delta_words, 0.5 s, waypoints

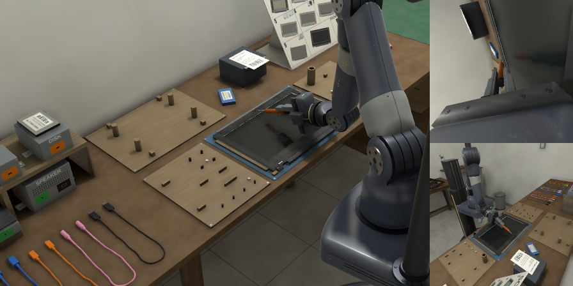R 127 956 1390, -65 36 67, 25 93 -25, 13. Camera 1816, -4 60 80, 100 7 0

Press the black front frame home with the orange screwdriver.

R down 11 close 13
